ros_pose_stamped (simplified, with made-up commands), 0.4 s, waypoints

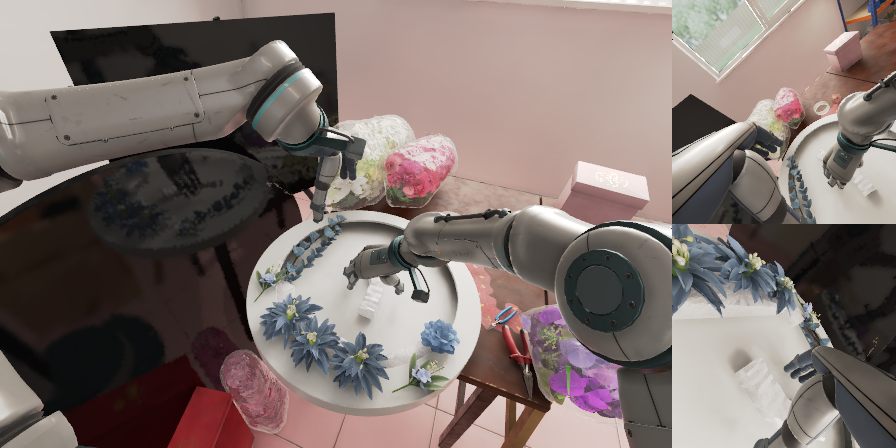R 564 95 34, 23 -7 -97, -10 99 -9, 91, tips 15 -5 122, 21 100 120, 4 101 123, -12 101 119, -28 99 100. L 519 169 309, 0 0 -100, -99 10 0, 93, tips 15 10 122, 21 -103 119, 4 -105 123, -13 -106 119, -28 -102 98. Camera 128 28 631, 69 25 -68, 34 -94 0
right_pose: {position: {x: 0.5642, y: 0.0952, z: 0.0337}, orientation: {x: -0.056, y: 0.991, z: -0.041, w: 0.114}}
right_gripper: {position: 0.0908}
right_thumb: {thumb_x: 0.0150, thumb_y: -0.0055, thumb_z: 0.1222}
right_index: {index_x: 0.0214, index_y: 0.1000, index_z: 0.1200}
right_middle: {middle_x: 0.0038, middle_y: 0.1006, middle_z: 0.1226}
right_ring: {ring_x: -0.0122, ring_y: 0.1010, ring_z: 0.1191}
right_little: {little_x: -0.0280, little_y: 0.0988, little_z: 0.0999}
left_pose: {position: {x: 0.5195, y: 0.1690, z: 0.3095}, orientation: {x: -0.669, y: 0.743, z: 0.000, w: 0.000}}
left_gripper: {position: 0.0931}
left_thumb: {thumb_x: 0.0150, thumb_y: 0.0099, thumb_z: 0.1220}
left_index: {index_x: 0.0213, index_y: -0.1034, index_z: 0.1190}
left_middle: {middle_x: 0.0040, middle_y: -0.1049, middle_z: 0.1229}
left_ring: {ring_x: -0.0126, ring_y: -0.1056, ring_z: 0.1194}
left_little: {little_x: -0.0283, little_y: -0.1015, little_z: 0.0984}

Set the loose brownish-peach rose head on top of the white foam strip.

right_pose: {position: {x: 0.5770, y: 0.0891, z: 0.0837}, orientation: {x: 0.020, y: 0.991, z: -0.013, w: 0.134}}
right_gripper: {position: 0.0912}
right_thumb: {thumb_x: 0.0149, thumb_y: -0.0062, thumb_z: 0.1219}
right_index: {index_x: 0.0213, index_y: 0.0995, index_z: 0.1198}
right_middle: {middle_x: 0.0038, middle_y: 0.1008, middle_z: 0.1226}
right_ring: {ring_x: -0.0121, ring_y: 0.1018, ring_z: 0.1192}
right_little: {little_x: -0.0277, little_y: 0.0987, little_z: 0.1000}
left_pose: {position: {x: 0.5194, y: 0.1689, z: 0.3095}, orientation: {x: -0.669, y: 0.743, z: 0.000, w: 0.000}}
